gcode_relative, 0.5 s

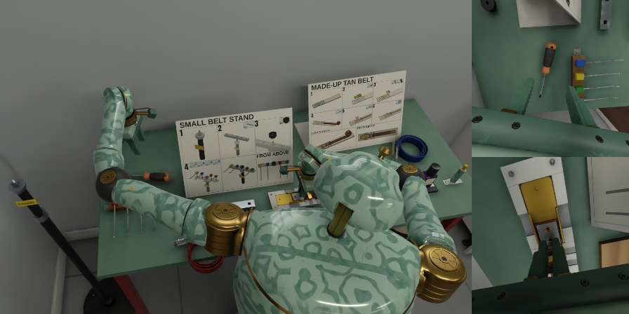R 438 36 45, 0 0 -100, 92 39 0, 8. L 388 621 214, 2 -14 -99, -99 -12 0, 52. Base. Camera -340 147 1188, 61 11 -79, 21 -98 3

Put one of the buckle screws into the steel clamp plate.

T1 G91 G1 X-0.2 Y1.3 Z-9.6 A0.0 B0.0 C0.0 S5.7
